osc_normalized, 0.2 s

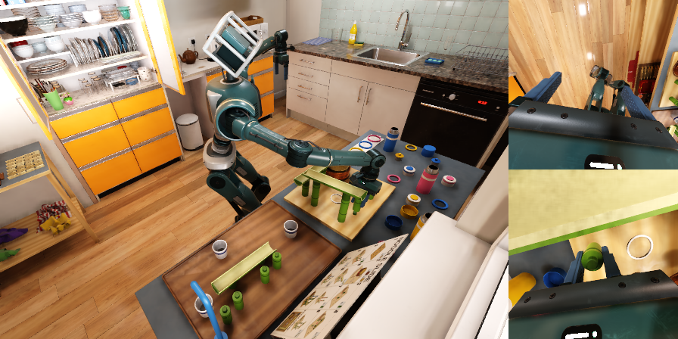R 542 -439 96, -15 -12 -98, -65 76 1, 31. L 302 359 388, 1 0 -100, 34 -94 1, 110. Base. Camera 131 -1189 896, -2 79 -62, 100 -3 -6

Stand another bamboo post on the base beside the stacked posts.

[0.001, 0.004, -0.025, 0.000, 0.000, 0.000, 0.55, 0.000, 0.000, 0.000, 0.000, 0.000, 0.000, -1.00, 0.000, 0.000, 0.000]
